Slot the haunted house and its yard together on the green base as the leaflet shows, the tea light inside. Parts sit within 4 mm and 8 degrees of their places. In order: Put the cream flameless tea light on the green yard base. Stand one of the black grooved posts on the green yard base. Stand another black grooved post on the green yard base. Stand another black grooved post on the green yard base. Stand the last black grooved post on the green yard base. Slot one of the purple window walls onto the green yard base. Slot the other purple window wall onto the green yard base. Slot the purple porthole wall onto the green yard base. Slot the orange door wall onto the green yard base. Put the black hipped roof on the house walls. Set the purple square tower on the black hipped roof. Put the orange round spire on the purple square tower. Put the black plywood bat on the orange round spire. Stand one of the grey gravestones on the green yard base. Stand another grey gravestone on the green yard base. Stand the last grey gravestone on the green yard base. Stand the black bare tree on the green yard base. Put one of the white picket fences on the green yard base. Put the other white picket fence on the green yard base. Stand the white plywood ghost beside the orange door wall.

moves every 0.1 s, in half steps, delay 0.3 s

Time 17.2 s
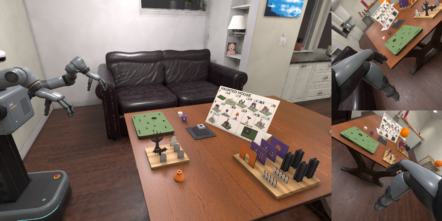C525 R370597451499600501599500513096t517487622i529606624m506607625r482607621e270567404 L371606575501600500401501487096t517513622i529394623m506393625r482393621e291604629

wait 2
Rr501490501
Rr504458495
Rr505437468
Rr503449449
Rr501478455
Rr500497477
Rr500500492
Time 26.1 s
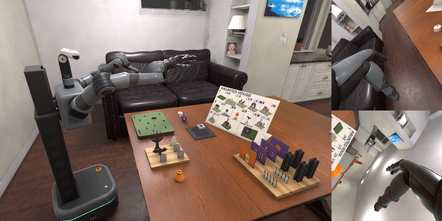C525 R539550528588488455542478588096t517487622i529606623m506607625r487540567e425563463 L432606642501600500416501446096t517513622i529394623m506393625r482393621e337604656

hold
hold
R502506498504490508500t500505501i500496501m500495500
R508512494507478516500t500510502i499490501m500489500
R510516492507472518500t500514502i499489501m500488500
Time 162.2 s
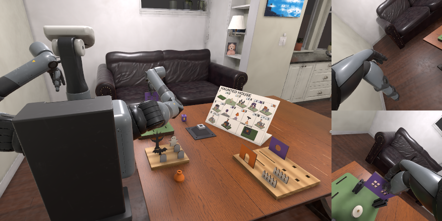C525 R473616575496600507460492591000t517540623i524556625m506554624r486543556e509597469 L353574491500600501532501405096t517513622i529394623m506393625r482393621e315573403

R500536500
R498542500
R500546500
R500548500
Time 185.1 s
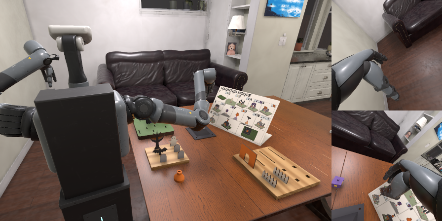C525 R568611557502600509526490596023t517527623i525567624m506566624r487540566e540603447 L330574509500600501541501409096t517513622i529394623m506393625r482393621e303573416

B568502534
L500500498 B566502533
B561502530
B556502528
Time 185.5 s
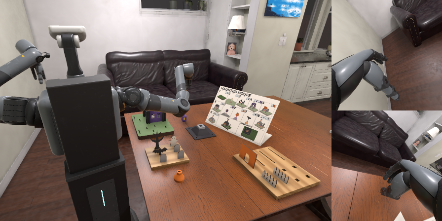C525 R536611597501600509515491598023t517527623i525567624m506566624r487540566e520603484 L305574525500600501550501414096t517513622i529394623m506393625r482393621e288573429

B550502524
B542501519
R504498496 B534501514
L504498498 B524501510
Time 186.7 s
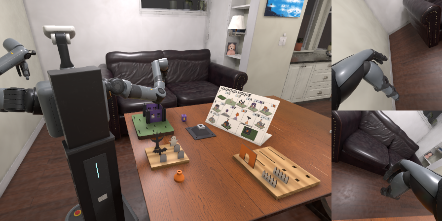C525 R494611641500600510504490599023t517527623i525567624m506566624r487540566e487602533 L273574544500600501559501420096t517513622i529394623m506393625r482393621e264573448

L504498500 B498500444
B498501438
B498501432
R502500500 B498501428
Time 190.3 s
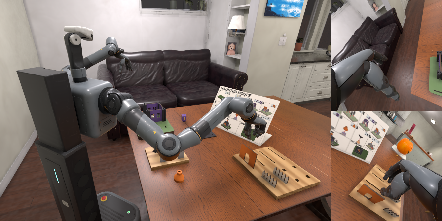C525 R607623441509600504591491540025t516526623i525568624m506568624r487540566e504608397 L423574596500600501454501411096t517513622i529394623m506393625r482393621e333573562

R500528504
R500516502
hold
hold
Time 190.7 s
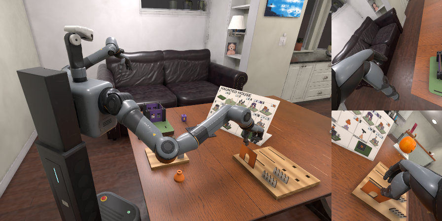C525 R607633442509600504591491540025t516526623i525568624m506568624r487540566e502612398 L423574596500600501454501411096t517513622i529394623m506393625r482393621e333573562

R498506496t500502500i500498500m500498500
R496516490t501503500i500499500m500499500
R498526492t502514497i499494499m500494498r500500498
R500532496t500503500i500497500m500497500r500500501
R500536500t500508498i500495499m500495499r500500499
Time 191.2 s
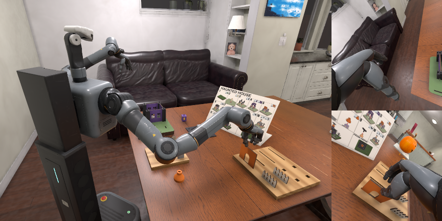C525 R607635442509600504591491540025t516526623i525567624m506568624r487540566e501613398 L423574596500600501454501411096t517513622i529394623m506393625r482393621e333573562

R500534500t499495502i500500501m500501501r500500501
R500520500t500504499i500497499m500497499r500500499
Rt502514496i499492498m500493498r500500498
Rt500497501i500501500m500501501r500500501
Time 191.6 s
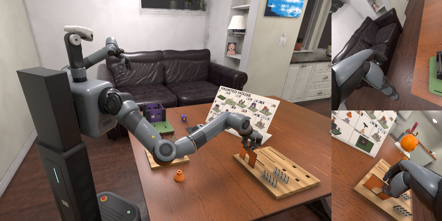C525 R607641441509600504591491540012t517534622i525563624m506563624r487540566e499615398 L423574596500600501454501411096t517513622i529394623m506393625r482393621e333573562

hold
Rt499488503i500505502
Rt499495501i500502501
Rt500503500i500498500m500497500
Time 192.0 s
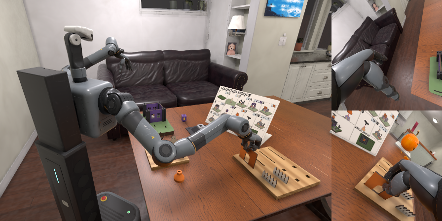C525 R607644441509600504591490540003t518539621i525559623m506559623r487540565e499616398 L423574596500600501454501411096t517513622i529394623m506393625r482393621e333573562

Rt500507500i499493500m500495500
Rm500495500
Rt500506500i499494500m500495500
Rt500505500i499493500m500495500
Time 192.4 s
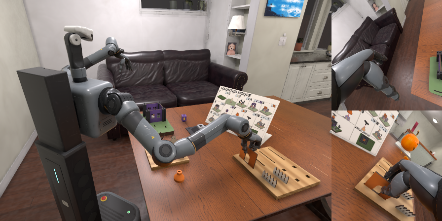C525 R607644441509600504591490540016t517530624i525563625m506563625r487540567e499616398 L423574596500600501454501411096t517513622i529394623m506393625r482393621e333573562

Rt500506500m500495500
Rt500502499i500496498m500499499
Rt502516494i499490496m500494497r500500498
Rt504529486i499484492m500488493r500500497
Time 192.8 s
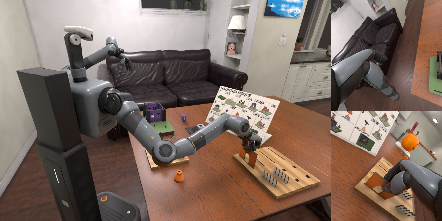C525 R607644441509600504591490540003t517537624i524557626m506556625r487540567e499616398 L423574596500600501454501411096t517513622i529394623m506393625r482393621e333573562

Rt506537480i498479490m500484491r500500497
Rr500500497
Ri498478490m500484491r500500497
Rr500500497
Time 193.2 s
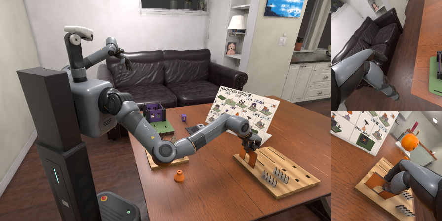C525 R607644441509600504591491540000t517539624i524555625m506554624r487540565e499616398 L423574596500600501454501411096t517513622i529394623m506393625r482393621e333573562

Rr500500497
hold
Rr500501497
hold
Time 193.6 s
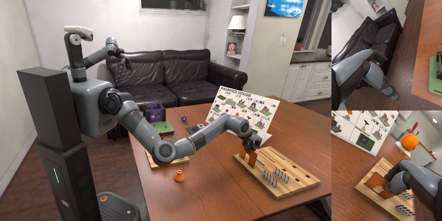C525 R607644441509600504591490540000t517540623i524555626m506554624r487540561e499616398 L423574596500600501454501411096t517513622i529394623m506393625r482393621e333573562

R498500500
R498500498r500501499
hold
hold
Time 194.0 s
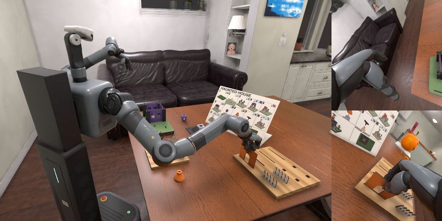C525 R607644441509600504591490540000t517540623i524555626m506554624r487541558e499616398 L423574596500600501454501411096t517513622i529394623m506393625r482393621e333573562

R500500500
hold
R500492500
R500480500
R498462500498496502500
R496444500498488502500
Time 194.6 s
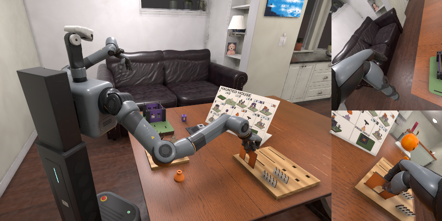C525 R606644440509600504591490540000t517540623i524555626m506554624r487542557e499616398 L423574596500600501454501411096t517513622i529394623m506393625r482393621e333573562

R492430504500478500500
R482428505500470500500
R472428509500464500500
R461432512500462500500
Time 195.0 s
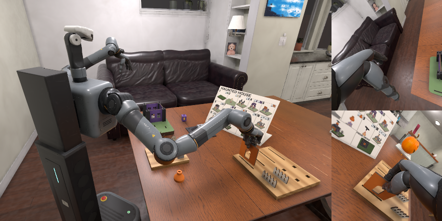C525 R606635441508600504589491546000t516540623i524555626m506554624r487542557e501613397 L423574596500600501454501411096t517513622i529394623m506393625r482393621e333573562

R451438518500462500500
R443442521502462502500e497484486
R435448525502462502500
R429452527500462502500
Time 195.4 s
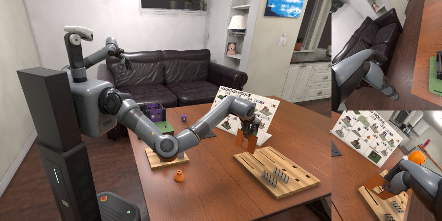C525 R599620443507600506573491567000t516540623i524555626m506554624r487542557e502608395 L423574596500600501454501411096t517513622i529394623m506393625r482393621e333573562

R425456529500462502500
R421456530502460502500
R416460532502460502500
R414464532500462502500
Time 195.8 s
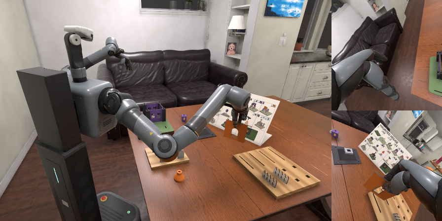C525 R585609449505600508552491585000t516540623i524555626m506554624r487542557e501606393 L423574596500600501454501411096t517513622i529394623m506393625r482393621e333573562

R414466534500464502500
R414468536500462502500
R412472538502462502500e504496502
R412474542502462502500
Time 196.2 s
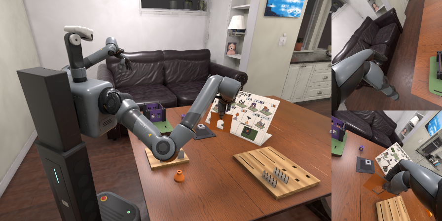C525 R567600456503600509526490596000t516540623i524555626m506554624r487542557e500606392 L423574596500600501454501411096t517513622i529394623m506393625r482393621e333573562

R414476544500462502500
R412476548500462502500
R414480552500462502500
R413482554500462502500t506534482i498477489r500501499
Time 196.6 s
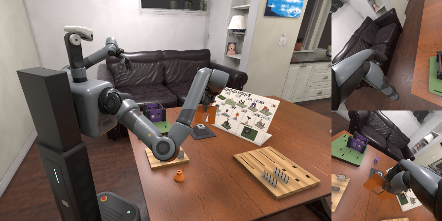C525 R549594464500599510498490599000t516540623i524555626m506554624r487542557e501606393 L423574596500600501454501411096t517513622i529394623m506393625r482393621e333573562

R415482556500462502500
R417484558500462502500
R421488563502464502500
R423490567502464502500e529468527
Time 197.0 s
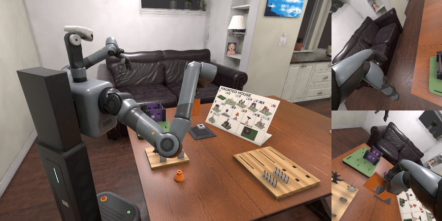C525 R530590475497600509470490595000t516540623i524555625m506554624r486542556e504605396 L423574596500600501454501411096t517513622i529394623m506393625r482393621e333573562

R425492569500462502500e533456531
R427492571500462502500e534454536
R429494573502464502500e534446544
R430496577502464502500
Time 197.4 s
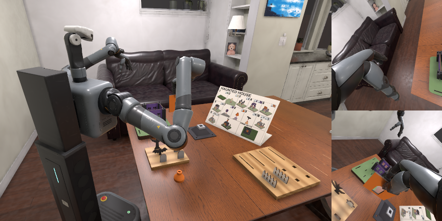C525 R514587489494600508445490583000t516540623i524555625m506554624r486543556e510600402 L423574596500600501454501411096t517513622i529394623m506393625r482393621e333573562

R434498577502464502500
R441500575502464502500
R445502572502466502500e524458579
R447504574504468502500e524500597
